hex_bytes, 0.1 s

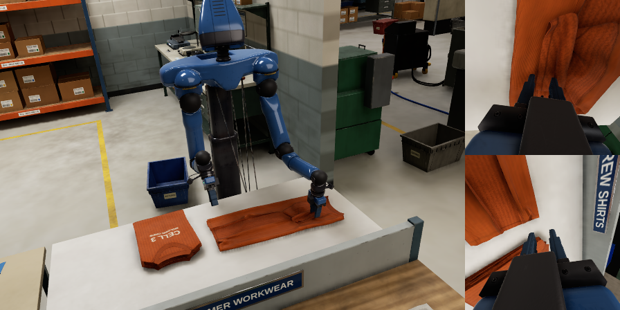R -168 1018 1539, 19 82 -54, 22 -57 -79, 29. L 328 1176 1632, -5 99 13, -34 -14 93, 31. Base. Camera 2022, -4 45 89, 100 8 0

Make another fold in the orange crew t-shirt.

800800800800800800B1D8007F983E800800800AA3800800800
